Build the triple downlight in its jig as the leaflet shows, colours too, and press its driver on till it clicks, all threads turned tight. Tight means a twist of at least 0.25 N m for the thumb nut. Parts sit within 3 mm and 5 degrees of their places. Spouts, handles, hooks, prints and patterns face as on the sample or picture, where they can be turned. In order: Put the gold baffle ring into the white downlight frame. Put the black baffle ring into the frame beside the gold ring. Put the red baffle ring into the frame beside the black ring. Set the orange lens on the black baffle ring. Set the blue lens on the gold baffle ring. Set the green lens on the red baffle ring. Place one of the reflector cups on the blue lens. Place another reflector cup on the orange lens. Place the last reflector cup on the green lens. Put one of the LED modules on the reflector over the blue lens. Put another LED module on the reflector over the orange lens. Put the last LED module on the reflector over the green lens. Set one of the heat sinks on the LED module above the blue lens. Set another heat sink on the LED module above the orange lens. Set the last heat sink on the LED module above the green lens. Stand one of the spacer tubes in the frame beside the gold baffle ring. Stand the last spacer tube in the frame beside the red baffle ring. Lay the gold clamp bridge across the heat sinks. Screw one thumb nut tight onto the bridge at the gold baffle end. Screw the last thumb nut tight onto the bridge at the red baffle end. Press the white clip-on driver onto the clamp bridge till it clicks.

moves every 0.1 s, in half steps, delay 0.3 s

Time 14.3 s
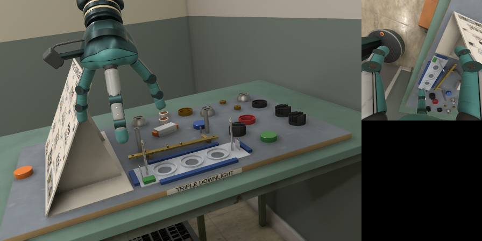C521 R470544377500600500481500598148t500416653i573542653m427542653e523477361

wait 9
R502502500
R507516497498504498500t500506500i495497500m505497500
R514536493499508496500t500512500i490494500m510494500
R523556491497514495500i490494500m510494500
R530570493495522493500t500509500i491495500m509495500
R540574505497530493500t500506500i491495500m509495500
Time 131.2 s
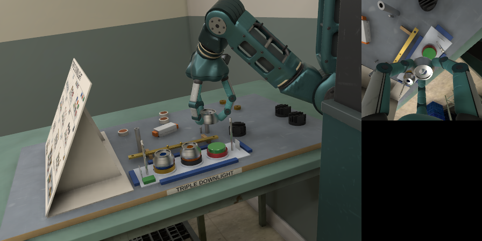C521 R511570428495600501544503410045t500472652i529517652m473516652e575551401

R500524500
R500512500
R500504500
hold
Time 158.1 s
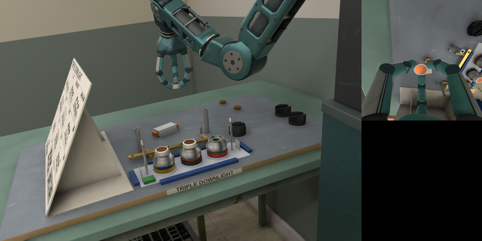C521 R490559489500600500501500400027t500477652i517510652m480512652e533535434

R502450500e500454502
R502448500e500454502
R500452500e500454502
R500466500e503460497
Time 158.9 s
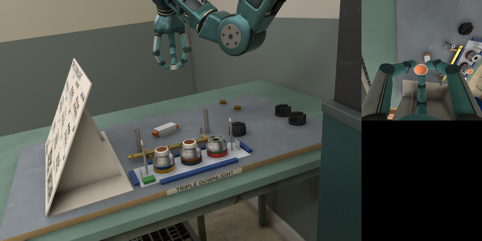C521 R490544489500600501501501400027t500477652i517510652m480512652e533520434

hold
B499500500
B491500500
B477500501
B462500501
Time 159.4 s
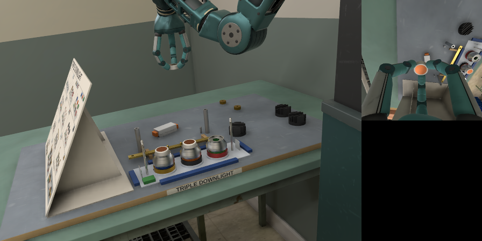C521 R490544489500600500501500400027t500477652i517510652m480512652e533520434

B450500501
Rm509494496 B443500501
Rm509494496 B442500501
Rm509494496 B448500501
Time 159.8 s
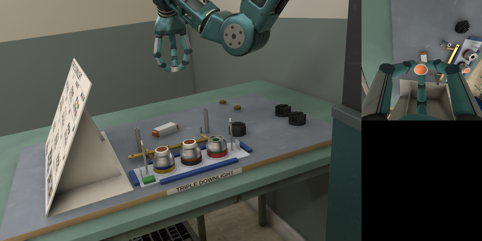C521 R492545479500600500501500400027t500477652i517510652m480512652e536520420

Rm509493496 B459500501
Rm509493496 B473500501
Rm508493496
Rm508493496
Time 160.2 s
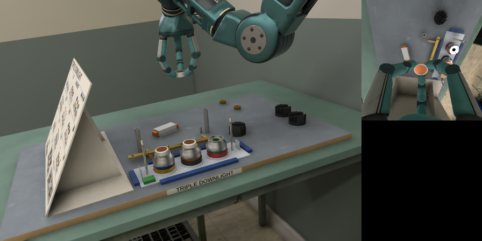C521 R496544454500600501501501400027t500477652i517510652m480512652e540520399

Rm508493496
Rm508493496
Rm508493496
Rm508493496
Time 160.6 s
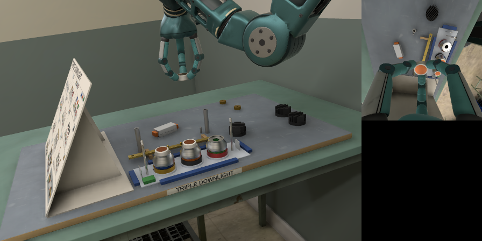C521 R497544450500600501501501400027t500477652i517510652m480512652e541520396

Rm508493496
Rm508493496
Rm508493496
Rm508493496
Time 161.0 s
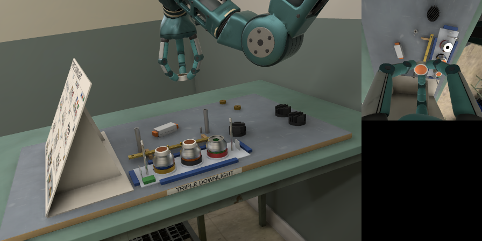C521 R497544450500600501501501400027t500477652i517510652m480512652e541520396

Rm508493496
R507498489500504500500m508493496
R516498475500508500500i492494496m508493496
R529504458500516500500i492494496m508493496
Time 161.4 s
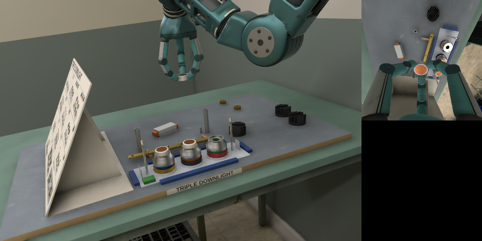C521 R497544451500600500501500400027t500477652i517510652m480512652e541520396

R540508444500522500500i492494496m508493496
R547524433500526500500i492494496m508493496
R551542428500530500500t500508497i490493495m510492495
R547568435498534500500t500509496i489493494m511491494
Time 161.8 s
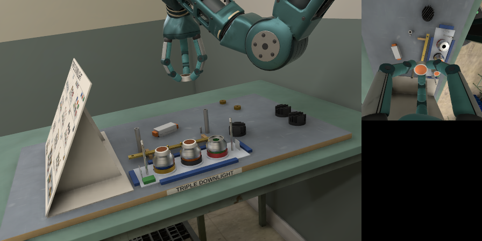C521 R501545445500600501493501400027t500477652i517510652m480512652e544524391

R535586451498534500500t500507497i492494496m508493496
R522590468499532498500i492494496m508493496
R513582482500526498500i492494496m508493496
R504564493500520500500t500508497i491494496m509492496
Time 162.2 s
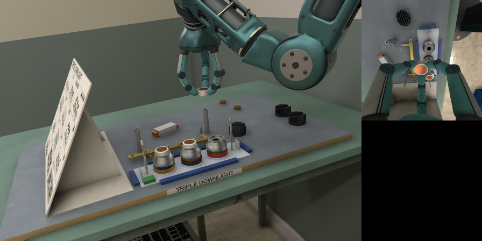C521 R511555431499600501471501404027t500477652i517510652m480512652e555531380

R503546497500514500500t500507497i492494496m508493496
R500528498500510500500t500508497i491494496m509492496
R500514500t500507497i492494496m508493496
R500506502i492494496m508493496
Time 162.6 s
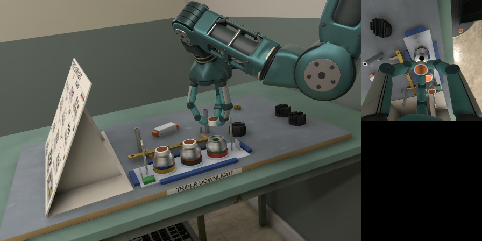C521 R513571427500600501454501411027t500477652i517510652m480512652e558533377

Ri492494496m508493496
Ri492494496m508493496
Ri492494496m508493496
Ri492494496m508493496
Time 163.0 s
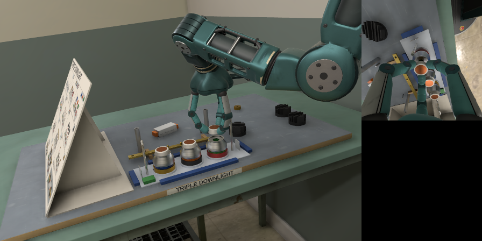C521 R513574427500600501452501412027t500477652i517510652m480512652e559533377

R500502498i492494496m508493496
R502508499498502500500i492494496m508493496
R502512499i492494496m508493496
R502512500i492494496m508492496
R500512500i492494496m508492496
R500512500i492494496m508492496
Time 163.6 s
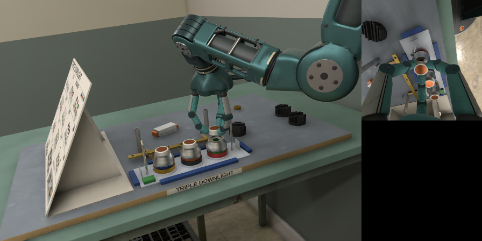C521 R514575427501600500451500413027t500477652i517510652m480512652e559533377

R500510500i492494496m508492496
R500508500i492494496m508492496
R500506500i492494496m508492496
Ri492494496m508492496
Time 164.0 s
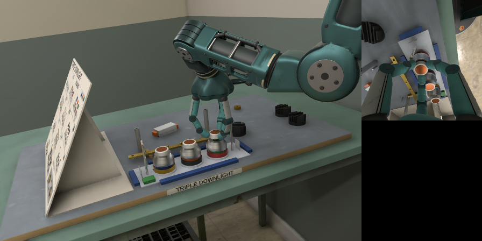C521 R514578427501600500451500413027t500477652i517510652m480512652e559533377

Ri492494496m508492496
Ri492494496m508492496
Rt500507498i492494497m508493496
Rt500503499i496497498m504496498
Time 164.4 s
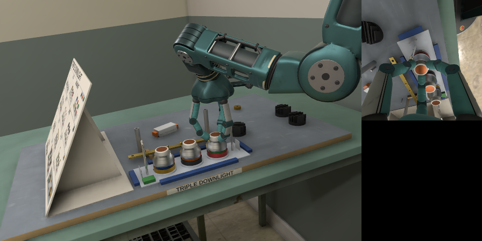C521 R514579427501600500451500413027t500477652i517510652m480512652e559533376

R500502500t500499500i500500499m500500501
Ri501500500m499501500
Rt500498500i501501500m499501500
Rt500498500i502501500m498501499
Rt500497500i503502500m497502500
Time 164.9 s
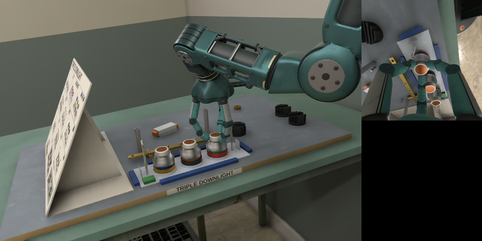C521 R514579427500600500451500413030t500475652i518511652m479512653e559533376

R500490500t500491500i511506500m492505500
R500476500t500486500i515508500m488507500
R500464500500502502500t500484500i516509500m486508500
R498458501501504504500
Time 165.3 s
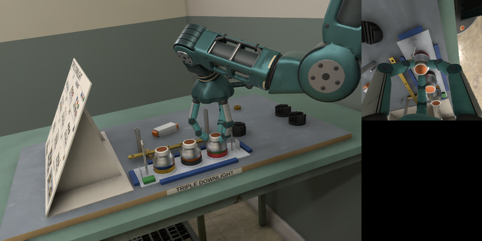C521 R514578427501600500451500413038t500471652i522513653m476514652e559533376

R494462509501514515500t500495500
R488474516502528525500
R484484523504542536500
R483486527504550544500
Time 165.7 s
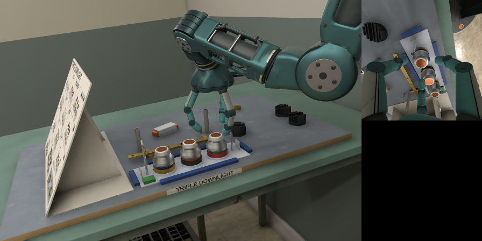C521 R513571428496600500447498415070t500456652i537521653m463522652e559532377

R487484528503556546500
R491482529501558546500
R495482530498558543500
R497482530498558543500
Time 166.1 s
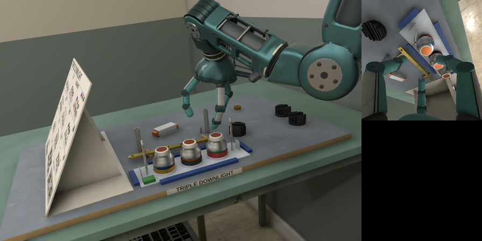C521 R509567433468594509425481437071t500456652i538522653m462522652e562533378

R499482531496560542500
R501482531494560542500
R505482532492560539500
R506484532491562539500
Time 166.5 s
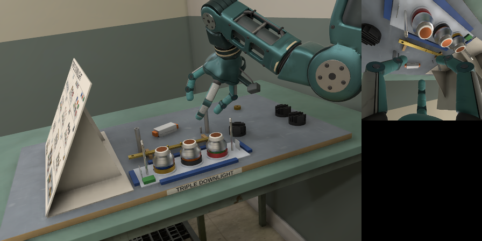C521 R508563440448581526415454473071t500456652i538522653m462522652e565534377

R508486533489562536500
R511490531485562535500
R515494532483562535500
R517496533482562533500
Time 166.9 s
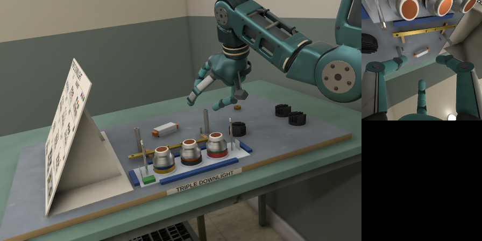C521 R508559447443568546428431512071t500456652i538522653m462522652e568534377

R519500531480562530500
R519504531478564530500
R522510528475564527500
R523516524471562526500
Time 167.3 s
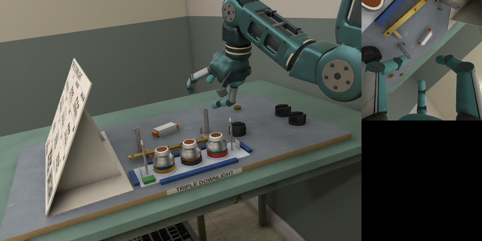C521 R512558454452562562460422548071t500456652i538522653m462522652e568534378

R524520518470562523500
R523524514468562521500
R524526512465562518500
R524528510463562518500
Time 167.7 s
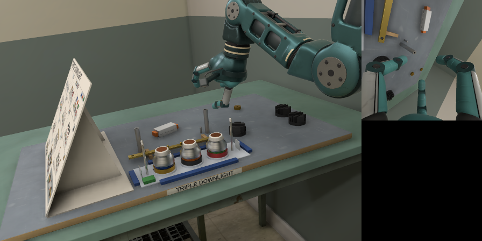C521 R517561459470568567502430572071t500456652i538522653m462522652e568533381

R525528508461560515500
R525528506461560515500
R524526504460560513500
R523524499458558510500
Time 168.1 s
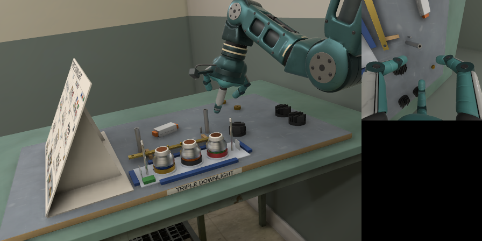C521 R523568461488582556544453577071t500456652i538522653m462522652e566532387

R521522497458558510500
R520520495456558510500
R518516494459552508500
R514512493465544508500
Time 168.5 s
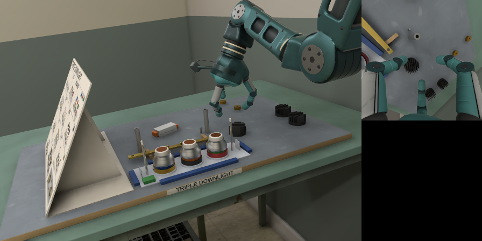C521 R528573461500595532577479560071t500456652i538522653m462522652e566530393

R510508494474534506500
R505504495481524504500
R503502497489514502500
R502502499494508501500
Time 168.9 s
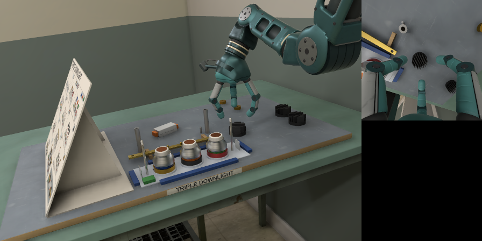C521 R531576459501600506594497535071t500456652i538522653m462522652e567528399

hold
hold
R500502500i499500500
R500518498t500505500i495497500m504498500
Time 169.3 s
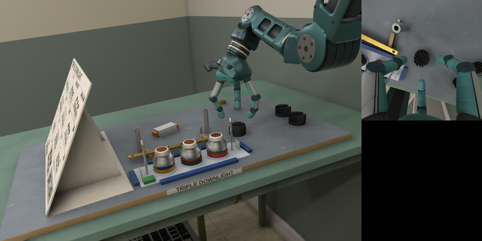C521 R531576458500600500596500528071t500456652i538522653m462522652e567527400

R500536498
R502546499500498502500m504498500
R502546500t500505500i495497500m504498500
R500534500t500505500i495497500m504498500
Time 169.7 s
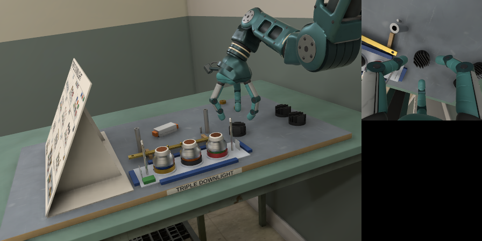C521 R531580458501600500596499528065t500459652i535520653m464521652e567527400

R500520500i495497500m504498500
R500508500t500505500i495497500m504498500
R500502500t500505500i495497500m504498500
Ri495497500m504498500
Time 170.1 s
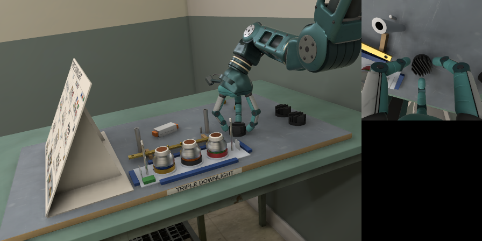C521 R531587458500600500596500529054t500465652i529517653m468518652e567527400

Rt500499500i499500500m504498500
Rt500499500m504498500
Rt500501500i497498499m501500500
Rt500507498i491495497m506497498
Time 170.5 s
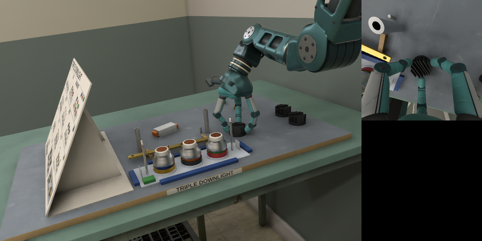C521 R531588458500600500596500529046t500468653i526515653m472516652e567527400

Rt500511497i486492495m510494496
Rt500512496i484491493m514492494
hold
R500498500
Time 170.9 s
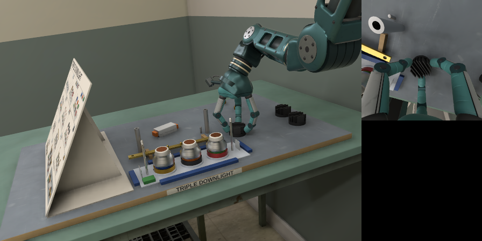C521 R531588458500600500596500529044t500469652i525514653m474515652e567527400

R500484500m512493495
R498466500
R490446491500496500500
R478436482500492500500
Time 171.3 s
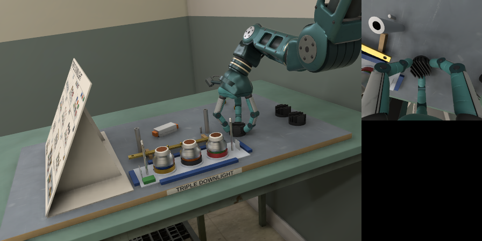C521 R531587458500600500596500529043t500469652i525514652m474515652e567527400

R459438465500486500500
R442446451500480500500
R428462439500474500500
R423474434500472500500
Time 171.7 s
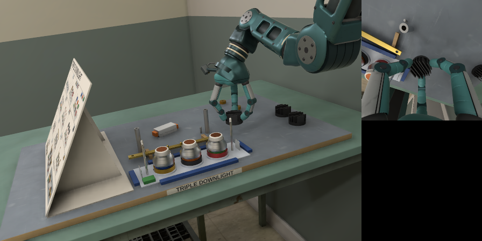C521 R527575454499600501594500534043t500469652i525514652m474515652e566528399

R422486433498472500500
R422492433498472500500
R422496433500472500500
R422500433500472500500
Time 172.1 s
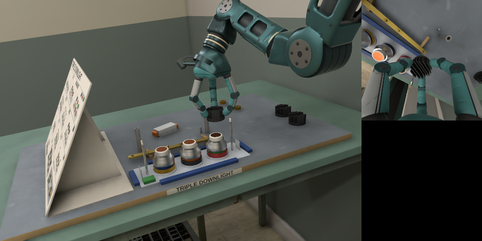C521 R511568441500600501586500552043t500469652i525514652m474515652e559528395

R420502433500474502500
R423502436498476501500
R434500443498480501500
R443500453500484502500
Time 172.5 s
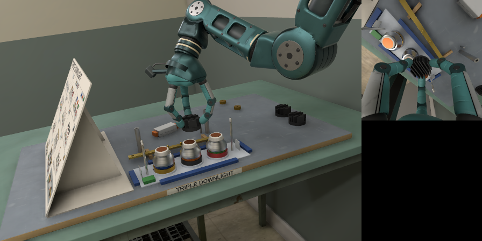C521 R495568427500600501574499568043t500469652i525514652m474515652e552527392

R459502465500488502500
R473502477500492500500
R485502486500494500500
R493502494
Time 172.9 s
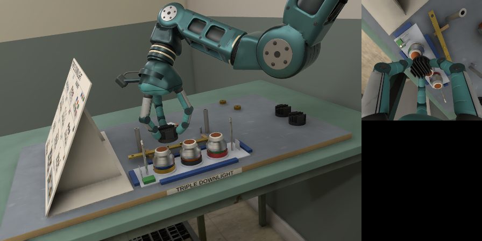C521 R483569417500600500565500576043t500469652i525514652m474515652e545525390

R498502500
Rt500512496i485493494m512493496
hold
hold
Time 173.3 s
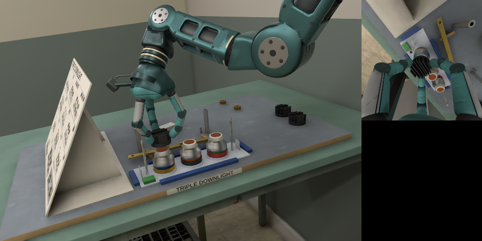C521 R480569415500600500563500578043t500469652i525514652m474515652e544524390

R502506500499502504500
R501512502499504506500
R501514502499504504500i485493494
R502514500i485493494
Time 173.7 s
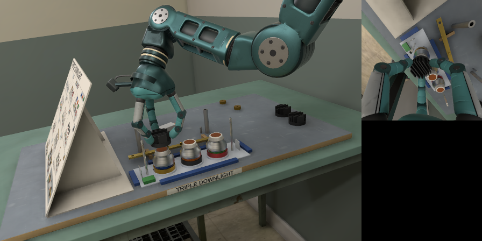C521 R480570415499600500563501578043t500469652i525514652m474515652e544525390

R502514500i485493494
R500512500i485493494
R500510500i485493494
R500508500i485493494
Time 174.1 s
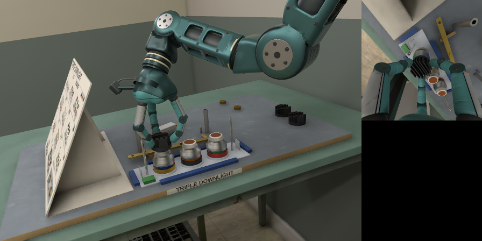C521 R481573415497600500564502576043t500469652i525514652m474515652e545525389

R500504500i485493494
Ri485493494
Ri485493494
Ri485493494
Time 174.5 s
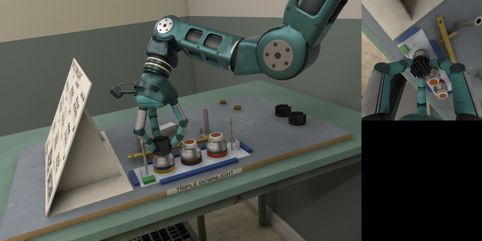C521 R481574415497600500565502576043t500469652i525514652m474515652e546525389

Rt500509497i488495496m509494497
Rt500503499i496498499m503498499
R500502500t500499500i501500500m499500500
Rt500499500i501501500m499501500
Rt500498500i501501500m498501500
Rt500498500i502501500m498501500
R500496500t500494500i506504500m495503500
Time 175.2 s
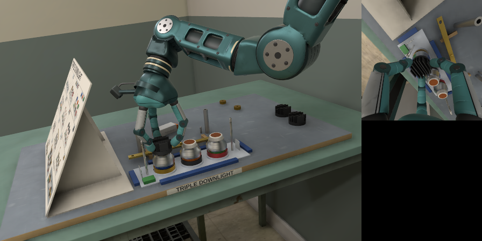C521 R481574415497600500564502576045t500468652i526515653m473516652e546525389

R500482500t500489500i511506499m490505500
R502464500t500491500
R510446509500504500500i507504500
R526440519498508500500
R550452539498516500500
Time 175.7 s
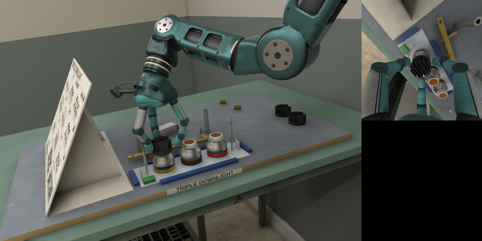C521 R481572415497600500564502576062t500459652i533519653m466519652e545525389

R573472555498522500500
R585488566500528498500
R587496566500530498500
R587500566499530498500
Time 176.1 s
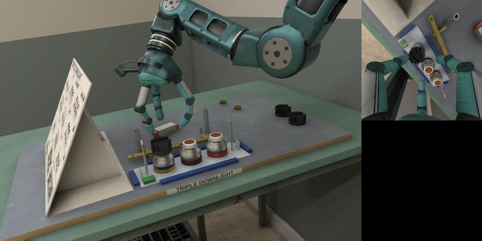C521 R488562421497600499570503571071t500456652i538522653m462522652e549526392

R585502566499530498500
R585502566500530498500
R587502566500530498500
R587504566500532498500
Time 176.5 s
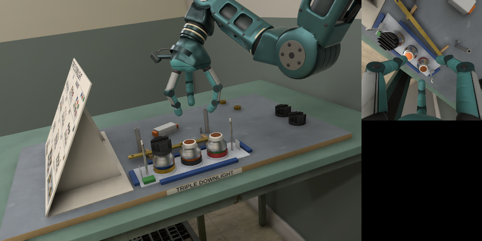C521 R506561435497600499584503554071t500456652i538522653m462522652e558528395

R587504566500532498500
R587506566500530498500
R585506566500530498500
R585510566500530498500
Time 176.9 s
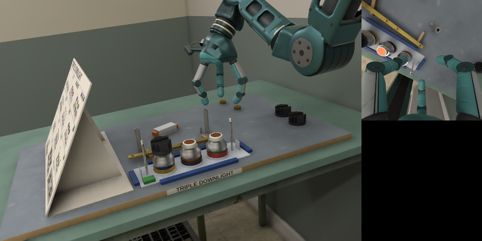C521 R524561449498600499594502534071t500456652i538522653m462522652e566528399

R585510566500528498500
R583512566500530498500
R578512560500532498500
R568514552502534499500
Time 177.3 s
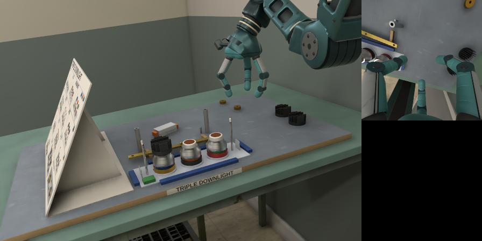C521 R542563463498600499599502513071t500456652i538522653m462522652e572526404

R557514545502536499500
R549516537500536498500
R547518536500536498500
R545522536500538498500
